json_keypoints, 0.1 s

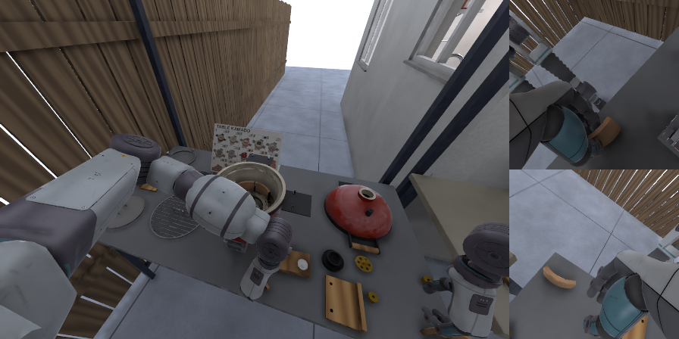R 431 -415 150, 34 1 -94, -94 0 -34, 31, tips 21 32 153, 34 84 155, 9 84 154. L 374 65 59, 31 -9 -95, 91 -27 32, 9, tips 22 -44 152, 34 -74 154, 10 -73 154. Base. Head 16 41. Camera 185 24 733, 72 21 -66, 28 -96 0
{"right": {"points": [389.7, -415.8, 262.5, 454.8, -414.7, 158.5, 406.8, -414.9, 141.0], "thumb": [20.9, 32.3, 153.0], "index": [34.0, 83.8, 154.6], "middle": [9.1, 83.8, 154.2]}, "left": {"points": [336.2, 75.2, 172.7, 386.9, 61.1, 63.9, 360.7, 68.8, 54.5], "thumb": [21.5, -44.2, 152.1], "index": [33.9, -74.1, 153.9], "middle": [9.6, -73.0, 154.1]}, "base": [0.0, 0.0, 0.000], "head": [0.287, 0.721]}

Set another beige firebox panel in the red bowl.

{"right": {"points": [372.7, -455.4, 240.8, 436.8, -452.3, 136.2, 388.9, -454.2, 119.2], "thumb": [21.1, 32.4, 153.0], "index": [33.9, 83.3, 154.8], "middle": [9.1, 83.7, 154.2]}, "left": {"points": [336.4, 75.1, 172.3, 383.1, 62.3, 62.1, 365.0, 67.6, 55.6], "thumb": [23.4, -57.5, 147.5], "index": [32.7, -66.8, 151.4], "middle": [8.2, -66.4, 151.2]}, "base": [0.0, 0.1, 0.000], "head": [0.286, 0.721]}
